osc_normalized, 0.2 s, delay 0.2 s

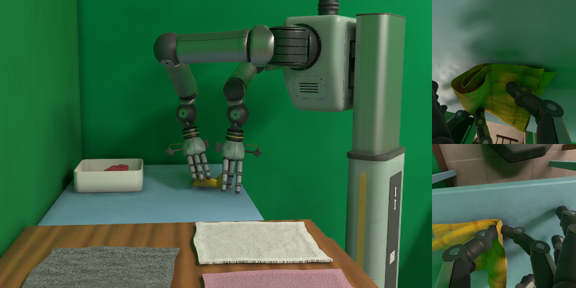R 346 104 20, 10 9 -99, -63 78 1, 0, tips 0 -16 145, 23 77 145, 0 2 146, -23 78 145. L 453 112 20, -27 2 -96, 61 -77 -19, 88, tips 0 11 143, 23 -104 128, 0 -94 134, -23 -99 132. Base. Camera -614 1600 425, 55 -82 -15, -83 -56 0

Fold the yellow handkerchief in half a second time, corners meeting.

[0.003, 0.000, 0.004, 0.000, 0.000, 0.000, 0.83, 0.000, -0.119, 0.034, 0.000, 0.094, -0.054, 0.000, 0.194, 0.065, 0.000, 0.087, -0.052, 0.000, 0.000, 0.000, 0.000, 0.000, 0.000, -0.56, 0.000, 0.000, 0.000, 0.000, 0.000, 0.000, 0.000, -0.026, -0.020, 0.000, 0.000, 0.000, 0.000, 0.000, 0.000]
